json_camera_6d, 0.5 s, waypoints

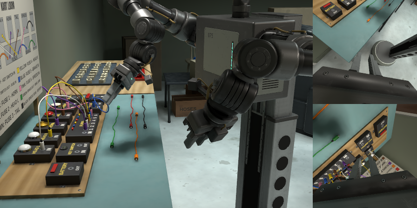R -166 -14 1231, -58 80 -15, -10 -25 -96, 23. L 93 92 894, -31 56 76, 87 -16 48, 23. Base. Camera 536, -1 -95 -30
{"right": {"position": [-0.166, -0.014, 1.231], "rotation": [0.810, 0.542, -0.221, -0.096, -0.250, -0.963], "gripper": 0.023}, "left": {"position": [0.093, 0.092, 0.894], "rotation": [-0.391, -0.809, 0.438, 0.865, -0.161, 0.475], "gripper": 0.023}, "base": [0.000, 0.000, 0.000]}

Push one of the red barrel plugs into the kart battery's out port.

{"right": {"position": [-0.138, -0.016, 1.317], "rotation": [0.763, 0.106, -0.637, -0.526, -0.470, -0.709], "gripper": 0.023}, "left": {"position": [0.093, 0.092, 0.894], "rotation": [-0.391, -0.809, 0.439, 0.865, -0.160, 0.476], "gripper": 0.023}, "base": [0.000, 0.000, 0.000]}
